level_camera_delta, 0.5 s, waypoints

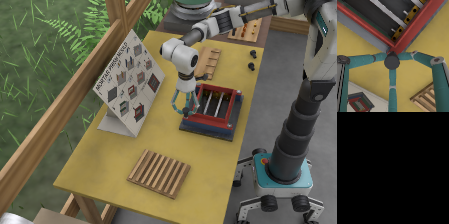R 28 1065 959, 0 100 1, -20 0 -98, 25, tips 0 -20 198, 15 8 199, -17 9 199. Base. Camera 1166, -3 74 67, 100 4 0

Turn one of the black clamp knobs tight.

R500499500500512501488t500501500i498498499m502498499 B500500500
